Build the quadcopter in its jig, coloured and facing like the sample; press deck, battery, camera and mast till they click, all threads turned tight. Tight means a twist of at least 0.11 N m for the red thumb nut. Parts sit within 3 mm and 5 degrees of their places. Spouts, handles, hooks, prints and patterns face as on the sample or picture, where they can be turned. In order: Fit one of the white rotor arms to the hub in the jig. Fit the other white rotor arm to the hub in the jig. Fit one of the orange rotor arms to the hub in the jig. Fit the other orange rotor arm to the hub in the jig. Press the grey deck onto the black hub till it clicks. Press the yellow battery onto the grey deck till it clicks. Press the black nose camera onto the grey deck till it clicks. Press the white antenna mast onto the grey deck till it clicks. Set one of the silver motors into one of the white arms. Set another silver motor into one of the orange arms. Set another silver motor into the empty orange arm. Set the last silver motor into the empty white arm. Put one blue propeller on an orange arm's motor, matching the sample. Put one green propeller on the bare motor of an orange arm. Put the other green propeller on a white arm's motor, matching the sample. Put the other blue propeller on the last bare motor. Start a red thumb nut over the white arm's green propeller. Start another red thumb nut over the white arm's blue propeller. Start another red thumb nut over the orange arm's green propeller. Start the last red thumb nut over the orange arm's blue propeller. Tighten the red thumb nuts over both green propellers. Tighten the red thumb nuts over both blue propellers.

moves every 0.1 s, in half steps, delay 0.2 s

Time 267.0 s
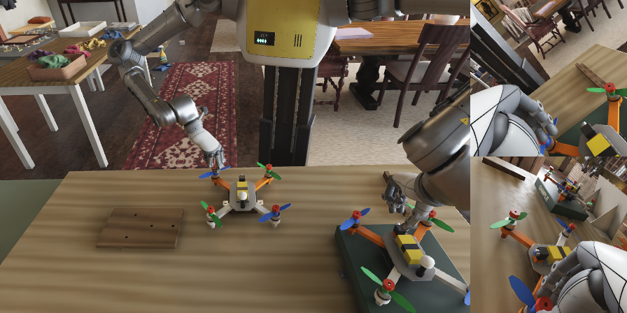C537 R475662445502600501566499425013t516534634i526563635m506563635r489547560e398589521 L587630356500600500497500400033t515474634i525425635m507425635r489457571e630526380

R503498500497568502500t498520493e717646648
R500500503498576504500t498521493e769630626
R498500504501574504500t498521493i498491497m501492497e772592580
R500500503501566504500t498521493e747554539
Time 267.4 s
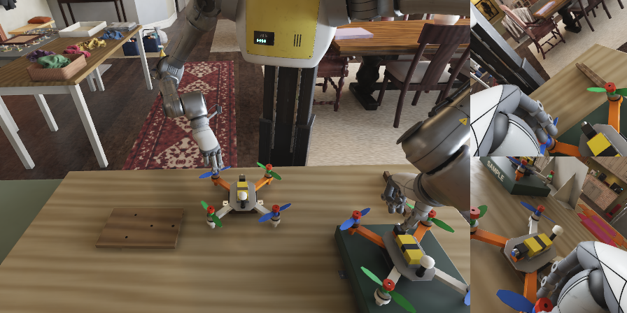C537 R475662445503600499525498403013t516534634i526563635m506562635r489547560e439617551 L587629357500600500497500400033t515474634i525425635m507425635r489457571e630526379

R498500501500542503500t498521493m500492496e666524513
R497500502500518503500t498521493i498490496
Rt498521493
Rt498521493
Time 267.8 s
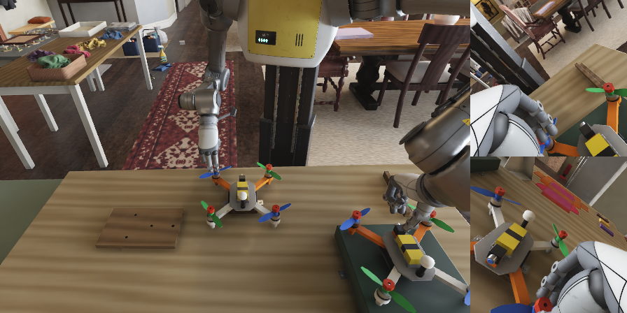C537 R475662445501600499493499400013t516534634i526563635m507562635r489547560e474624557 L588630356500600500497500400033t515474634i525425635m507425635r489457571e630527379

Rt498521493
Rt498521493
Rt498513496i498494498m500495498
Rt500502500i500499500m500499500e511504495
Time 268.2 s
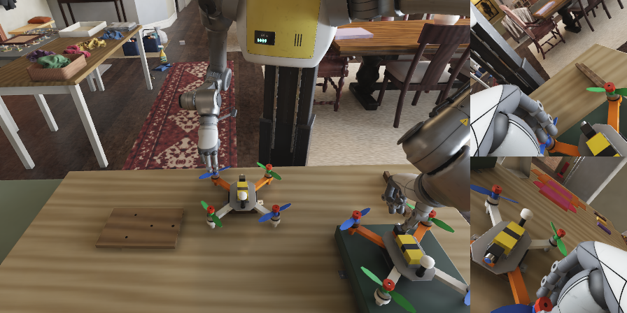C537 R474662445501600499492499400013t516534634i526563635m507563635r489547560e475624557 L587630356500600500497500400033t515474634i525425635m507425635r489457571e630527379

Rt500499500i500501500m500501500e523504494
Re525504494
Rt500500499i500501500m500501500e521502495
Rt500499500i500501500
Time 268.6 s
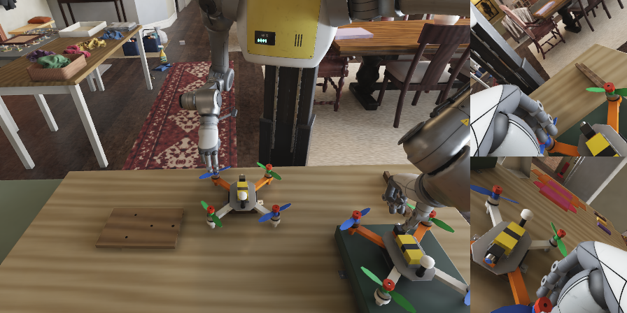C537 R474662445501600499492499400017t515532634i526565635m507564636r489547560e479624556 L588630356500600500497500400033t515474634i525425635m507425635r489457571e630527379

Rt499496500i500504500m500504500
Rt499493500i500510499m500512499r500498504
R500488503i499510500m500512499r500499505
R500464503t500497500i499506500m500507500r500499506
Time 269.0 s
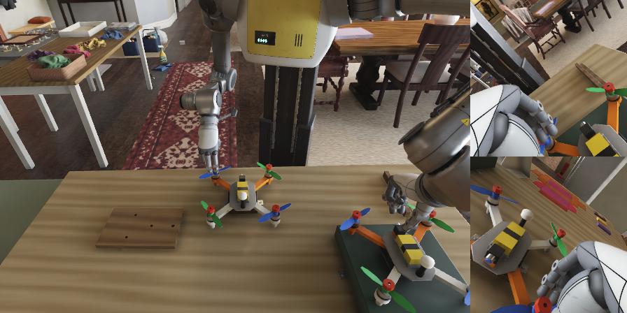C537 R474662445501600499492499400025t515528634i526569635m507569635r489546561e480624556 L588630356500600500497500400033t515474634i525425635m507425635r489457571e630527379

R500444503t500501500m500501500r500499506
R500436503t500501500r500499505e491510477
R498444501m500499500r500498504e488510476
R497470502
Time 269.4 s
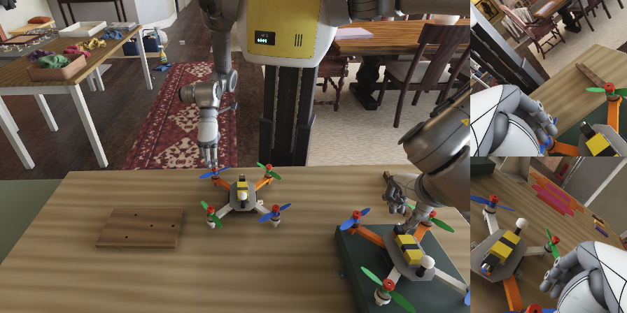C537 R474652445501600499492499400033t515526634i525575635m507576635r489544569e480625554 L588630356500600500497500400033t515474634i525425635m507425635r489457571e630527379

hold
R500500503
hold
B503500500
B512500500
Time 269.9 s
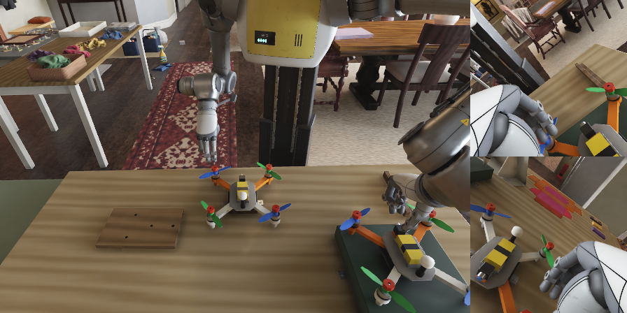C537 R474648445501600499492499400033t515526634i525575635m507575635r489543571e480626553 L588630356500600500497500400033t515474634i525425635m507425635r489457571e630527379

B524500500
B531501500
B529501500
B519501499
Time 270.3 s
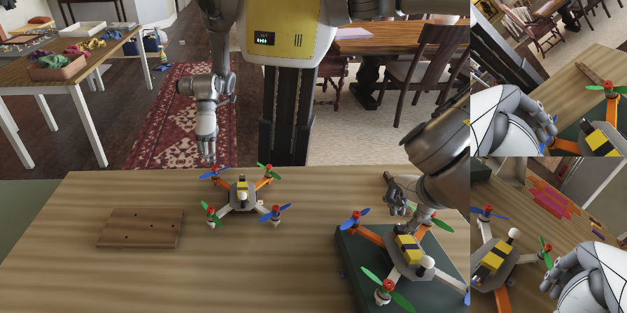C537 R472648440500600498492498400033t515526634i525575635m507575635r489543571e476626544 L586629351500600500497500400033t515474634i525425635m507425635r489457571e626527371

hold
hold
hold
hold
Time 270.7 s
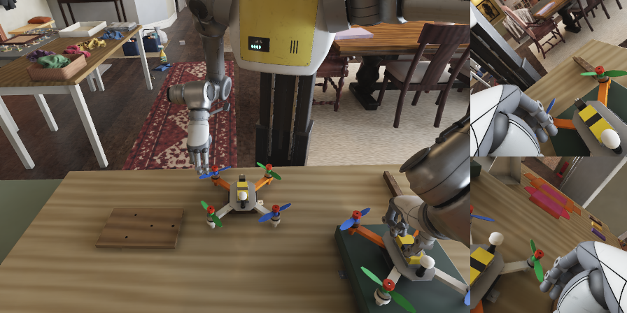C537 R469649431501600499492499400033t515526634i525575635m507575635r489543571e475625541 L582630342500600501497501400033t515474634i525425635m507425635r489457571e626526367

hold
hold
hold
hold
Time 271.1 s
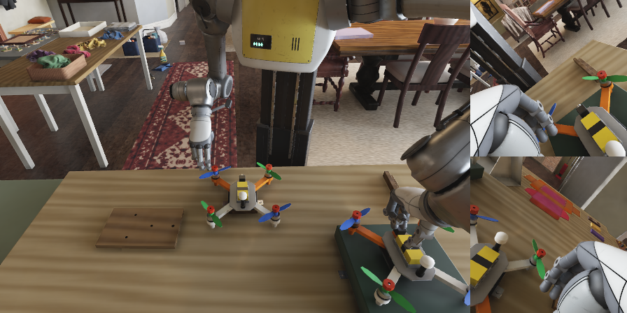C537 R470648433501600499492499400033t515526634i525575635m507575635r489543571e475626540 L583630344500600500497500400033t515474634i525425635m507425635r489457571e625527367

hold
hold
R498500494500484500500t500499500i500501500m500501500 L486502522500494500500t500501500i500499500m500499500
R498502487500464500500e452510473 L471508542500486500500
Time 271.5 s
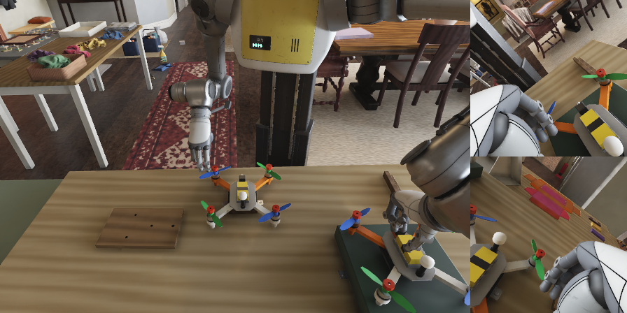C537 R470648433501600499492499400033t515526634i525575635m507575635r489543571e475626540 L583630344500600500497500400033t515474634i525425635m507425635r489457571e625526367

R499502481500444500500e419508461 L458512569500480500500
R502500479500432500500e378502449 L450514589500476500500
R503500476500424500500e362494433 L445516600500472500500
R502500474500420497500 L443518603501470502500
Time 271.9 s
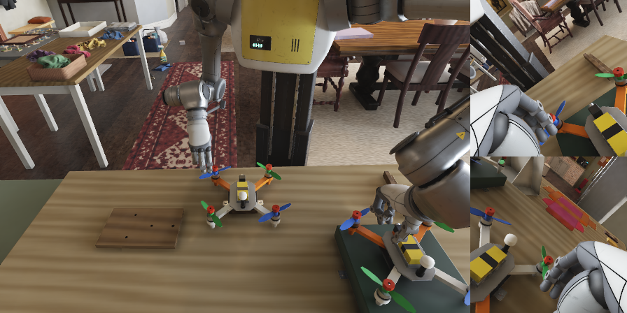C537 R470649429500600499523499403035t514525634i525576635m507576635r489543571e458627533 L576632354501600500508500400035t514475634i525424635m507424635r489457571e627526368

R503500473500418497500 L443518603501468502500e500504500
R505500472500418500500 L442518602500468503500
R505500472500418500500 L443518603500470503500
R505500472502420499500 L444520605501470502500
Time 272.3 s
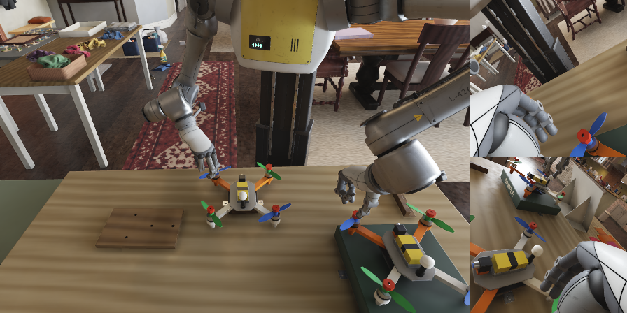C537 R471649424500600500574499433035t514525634i525576635m507576635r489543571e434624515 L564636376501600500530499405035t514475634i525424635m507424635r489457571e628527368

R505500472502420499500 L443520603501470502500e471516483
R503500473502420499500 L442520602500470503500
R504500475500420500500e481484435 L443518603500470503500e488564494
R506500474500422500500e479466390 L445516607501472504500e522614514
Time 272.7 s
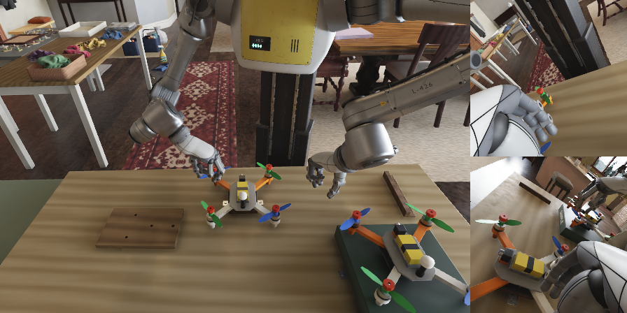C537 R472649417500600500599500486035t514525634i525576635m507576635r489543571e423619492 L552641397502600500551499414035t514475634i525424635m507424635r489457571e621530365

R510498473503420500500e457444376 L447518606501470504500e535648532
R507498471501420502500e452426372 L444520605500468503500
R505500472500420500500e464414376 L442520602498468504500e498654546
R502500474500422500500e481414379 L442520602498468504500e476642546
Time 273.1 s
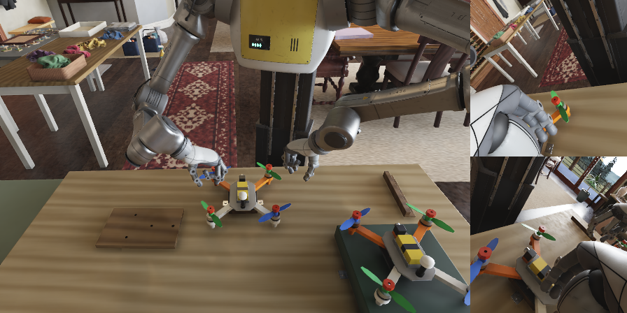C537 R473650411500600500589499545035t514525634i525576635m507576635r489543571e416608468 L539645419502600500568499427035t514475634i525424635m507424635r489457571e625559370

R502500474500422500500e498414382 L442528599500470503500e470642558
R503500473500420500500e514418388 L448538590500474503500
R505500472500420500500e525416392 L466546563498482504500
R506502474500420500500e536420401 L484548533497490502500
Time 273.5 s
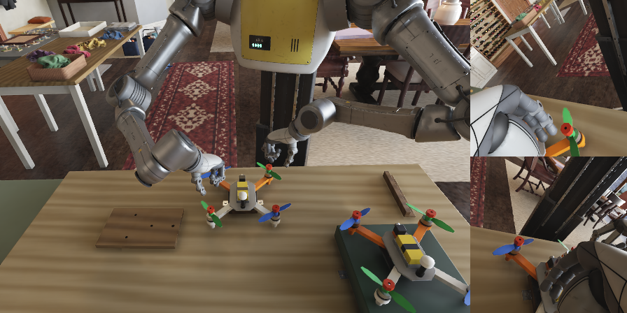C537 R474650406500600500555500584035t514525634i525576635m507576635r489543571e414594448 L528650437501600501581499442035t514475634i525424635m507424635r489457571e621582378

R506510474500422500500e545430415 L495542513498496501500
R504518475500426500500e551452433 L500530503
R502530482500444500500e544482459 L501520502
R501540492500466500500 L500512503
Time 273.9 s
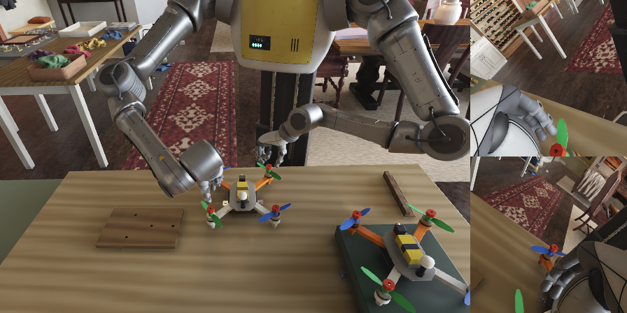C537 R475652399500600500491500600035t514525634i525576635m507576635r489543571e424575424 L524660446500600500586500449035t514475634i525424635m507424635r489457571e618599389

R500538500498484501500
R500528503
R501518504499500498500
R501510502
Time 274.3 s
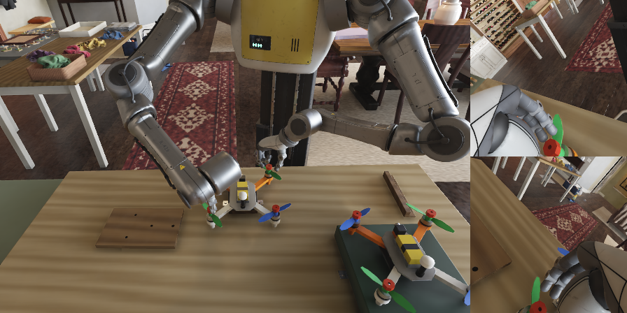C537 R475660397500600500468499595035t514525634i525576635m507576635r489543571e429577422 L524662446500600500586500449035t514475634i525424635m507424635r489457571e619599390

hold
R500500503
hold
hold
